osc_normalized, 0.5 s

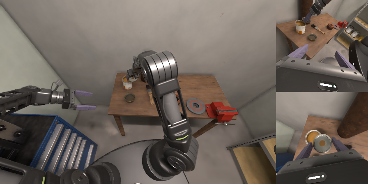R 667 -186 151, 49 4 -87, 9 -100 1, 81. L 461 129 247, 1 -81 -59, -98 -13 17, 110. Camera 44 -23 794, 57 -19 -80, -32 -95 0

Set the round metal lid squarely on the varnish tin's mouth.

[0.085, 0.107, -0.015, 0.011, -0.001, -0.003, -0.09, -0.001, -0.003, 0.001, 0.000, 0.000, 0.000, -1.00]
